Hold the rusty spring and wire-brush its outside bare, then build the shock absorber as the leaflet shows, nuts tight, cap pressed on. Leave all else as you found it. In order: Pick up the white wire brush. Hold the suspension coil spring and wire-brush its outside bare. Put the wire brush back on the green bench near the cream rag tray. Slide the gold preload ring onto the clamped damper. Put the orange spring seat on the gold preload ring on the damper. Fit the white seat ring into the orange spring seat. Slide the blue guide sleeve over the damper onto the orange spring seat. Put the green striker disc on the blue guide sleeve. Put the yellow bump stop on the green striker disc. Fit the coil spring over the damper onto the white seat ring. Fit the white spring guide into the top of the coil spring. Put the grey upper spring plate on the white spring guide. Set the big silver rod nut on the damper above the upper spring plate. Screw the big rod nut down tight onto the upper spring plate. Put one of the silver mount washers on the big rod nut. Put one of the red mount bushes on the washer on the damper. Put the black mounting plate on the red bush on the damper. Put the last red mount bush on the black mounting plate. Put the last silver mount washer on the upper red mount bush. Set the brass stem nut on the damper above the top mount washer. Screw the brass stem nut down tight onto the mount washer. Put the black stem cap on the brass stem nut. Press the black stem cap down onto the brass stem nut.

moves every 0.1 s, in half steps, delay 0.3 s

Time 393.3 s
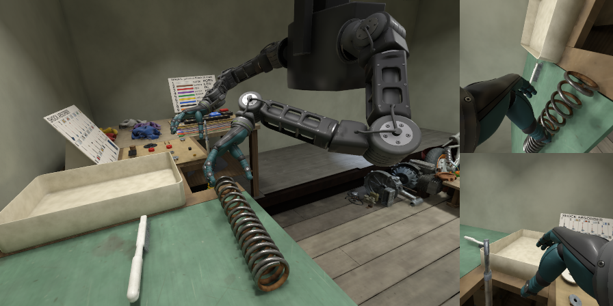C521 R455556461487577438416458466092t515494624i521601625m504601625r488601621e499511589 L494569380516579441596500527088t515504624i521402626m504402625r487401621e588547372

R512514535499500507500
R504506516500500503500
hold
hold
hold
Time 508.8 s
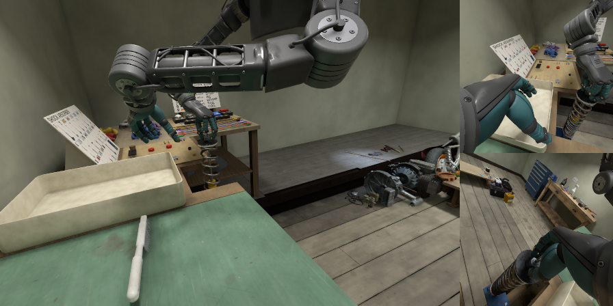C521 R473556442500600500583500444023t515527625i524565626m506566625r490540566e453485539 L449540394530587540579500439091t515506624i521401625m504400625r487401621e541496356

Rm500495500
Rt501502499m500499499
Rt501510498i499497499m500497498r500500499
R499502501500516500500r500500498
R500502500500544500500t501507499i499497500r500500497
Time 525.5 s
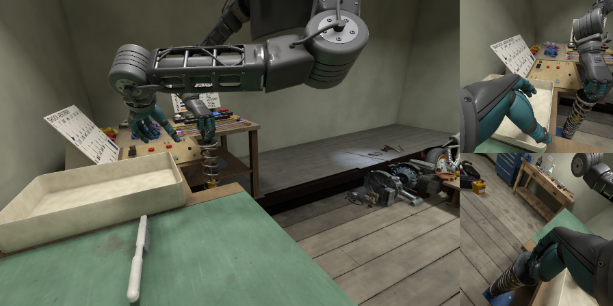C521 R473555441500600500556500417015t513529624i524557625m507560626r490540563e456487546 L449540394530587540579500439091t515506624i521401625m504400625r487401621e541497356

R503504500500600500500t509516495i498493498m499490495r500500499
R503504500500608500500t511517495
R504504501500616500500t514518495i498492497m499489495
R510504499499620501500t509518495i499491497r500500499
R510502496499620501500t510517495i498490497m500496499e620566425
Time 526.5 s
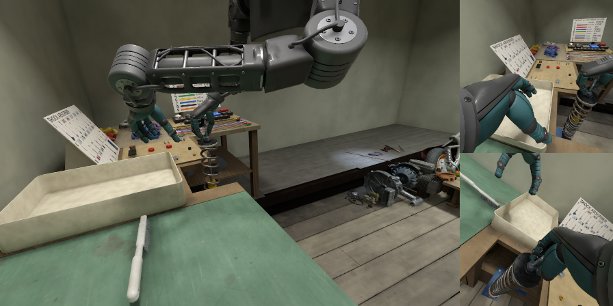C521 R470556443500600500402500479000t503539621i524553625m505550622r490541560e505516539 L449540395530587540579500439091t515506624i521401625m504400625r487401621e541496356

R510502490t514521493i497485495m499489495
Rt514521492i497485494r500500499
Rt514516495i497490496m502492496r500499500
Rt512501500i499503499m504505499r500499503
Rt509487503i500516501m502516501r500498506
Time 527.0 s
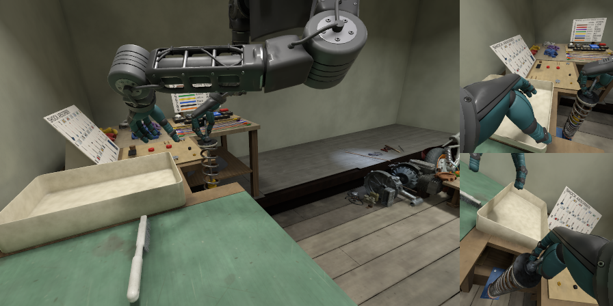C521 R470555443499600500401499488000t502540621i525551626m502549624r490542559e507516536 L449540395530587540579500439091t515506624i521401625m504400625r487401621e541496356

R511502492499500499500t511483503i500519501m501517501r500499506
Rt511482503i500517500m501516502
Rt514486502i499509499r500500502
Rt509492500i499502499
Rt502500500
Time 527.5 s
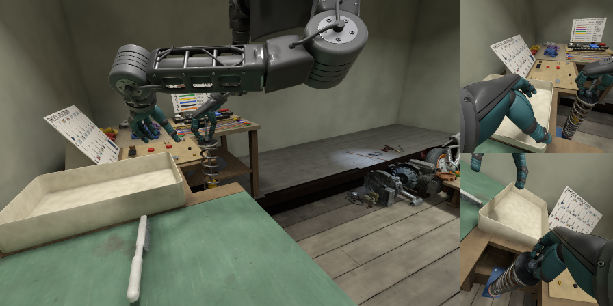C521 R472556442500600500401500488028t511525624i525569626m505567625r490540565e508516536 L450540394530587540579500439091t515506624i521401625m504400625r487401621e542496356

R500490500t498504500
R500474500t496504500
R499450499
R499426499t499498500i500503500m500503500
R497416500t500492500i500509500m500509500
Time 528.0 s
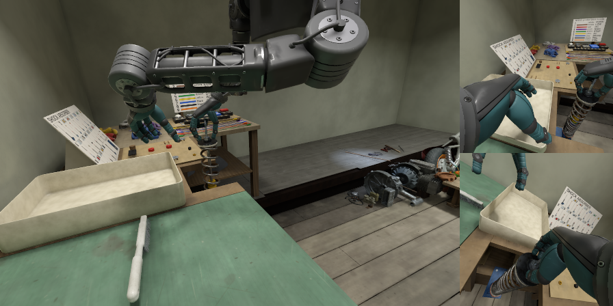C521 R472553442500600500401500488034t516522624i524571625m506571626r490540566e508517536 L449540394530587540579500439091t515506624i521401625m504400625r487401621e541496356

R493416507t500492500e482500481
R471462525501494499500
R443526547501490499500
R429566564500488500500
R424576568500486500500
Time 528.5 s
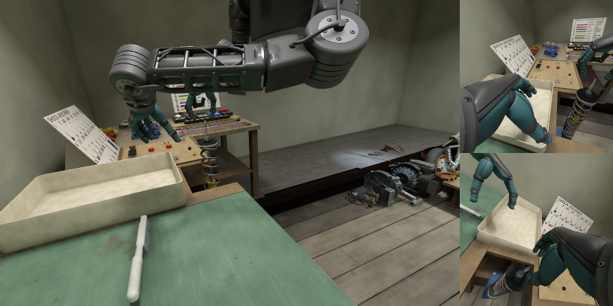C521 R469535444500600500401500487049t515515624i524580625m506579626r490540566e504516534 L449540394530587540579500439091t515506624i521401625m504400625r487401621e541496356

R423576567500486500500e471464585
R422576566499486501500e469460575
R422576566499486501500e471460565
R423576567500488500500
R426570564500488500500
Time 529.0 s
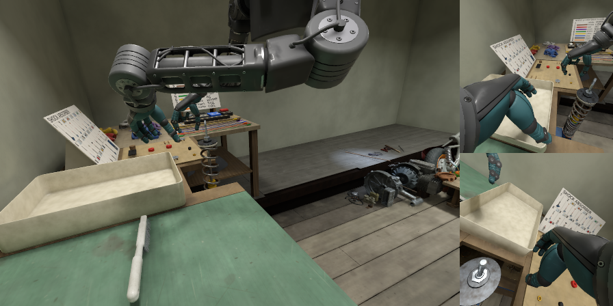C521 R451552460500600500403500475051t515514624i524580625m506580626r490540566e499510552 L449540394530587540579500439091t515506624i521401625m504400625r487401621e541496356

R431564559500488500500
R447550546499492501500
R466534528499494501500
R484518513
hold
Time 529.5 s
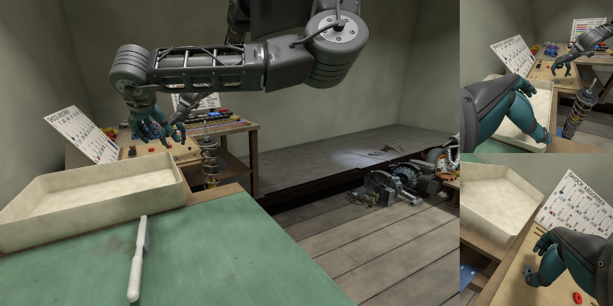C521 R430572478500600500407500464051t515514624i524580625m506580626r490540566e491500566 L449540394530587540579500439091t515506624i521401625m504400625r487401621e541496356

hold
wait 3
R503500500
hold
hold
hold
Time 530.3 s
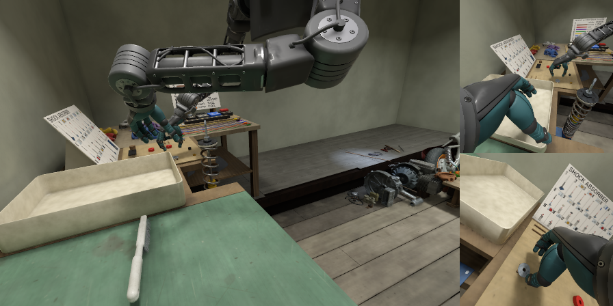C521 R428575479500600500407500462051t515514624i524580625m506580626r490540566e491500567 L449540394530587540579500439091t515506624i521401625m504400625r487401621e541496356

R501512499
R503524497
R506536497
R504540499
R503538500
R501530499
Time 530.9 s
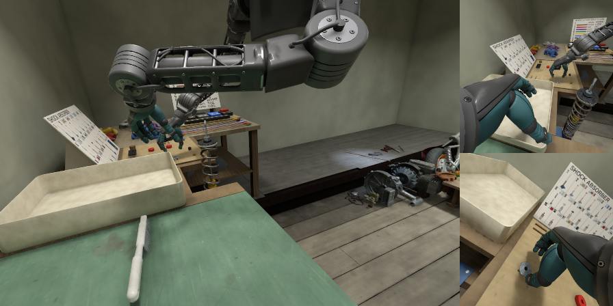C521 R428578479500600500407500462051t515514624i524580625m506580626r490540566e492502565 L449540394530587540579500439091t515506624i521401625m504400625r487401621e541496356

R500526500e497504491
R500520500
R500510500
R501510501
Rm500502500
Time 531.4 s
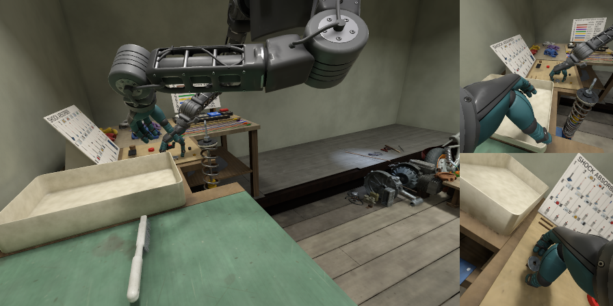C521 R429587479500600499407500462050t515514624i524580625m506579625r490540566e492503562 L449540394530587540579500439091t515506624i521401625m504400625r487401621e541496356

Rm500503501
hold
R503504503t500502501i500500501m500503501
R503500503t500506501i500495501m500497501
Ri500495500m500496500
Rt500505500i500495500m500495500
Rt500506500i500494500m500495500
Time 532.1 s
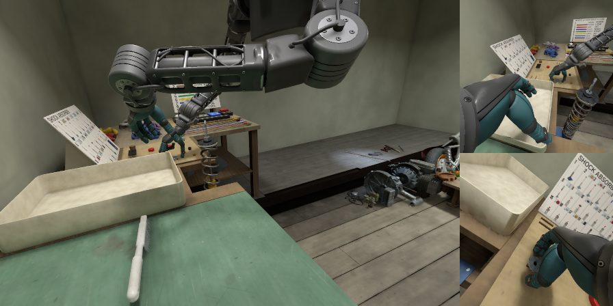C521 R429587478500600500407500462051t515513625i524580625m506579625r490540566e492503562 L449540394530587540579500439091t515506624i521401625m504400625r487401621e541496356

Rt500506499i500495500m500495500
Ri500494500m500495500
R500502500t500506500i500494500m500495500
Rt500504500i500494500m500495500
Rt500504500i500493500m500495500
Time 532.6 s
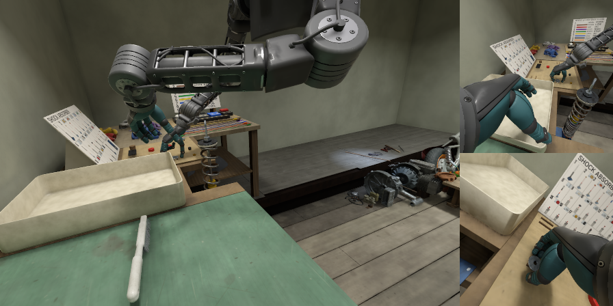C521 R429586479500600500407500462037t515519625i524571626m506571625r490540566e492503562 L449540394530587540579500439091t515506624i521401625m504400625r487401621e541496356

Rt500501500i500493500m500499500
Rt500504499i500497499m500498499
Rt500510498i499497498m500497498r500500498
Rt501511497i499497498m500496498r500500497
Rt501511498i499495499
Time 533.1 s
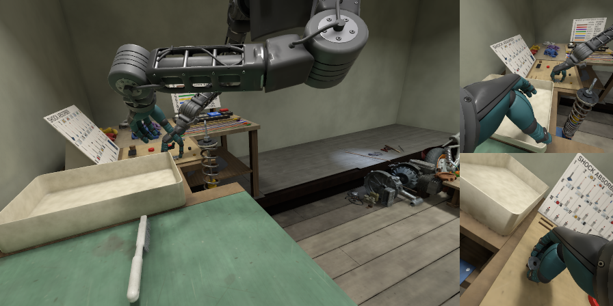C521 R429586479500600500407500463029t515522625i524565626m506567626r490540566e492503562 L449540394530587540579500439091t515506624i521401625m504400625r487401621e541496356

R500500500m500495499r500500497
R500494500r500500497
R500486500t501508499i500496499m500496499
R500472500t501507499i500497499r500500497
R503460497r500501498
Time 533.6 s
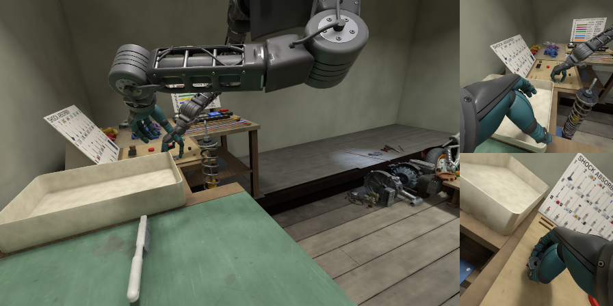C521 R429587479500600500407500462027t515524624i524565626m506567625r490540563e492503562 L449540394530587540579500439091t515506624i521401625m504400625r487401621e541496356

R514446483501498499500i499497499
R529434469501496499500r500501499
R541426457503496500500
R549424450503494500500
R553424445501494501500e497510483
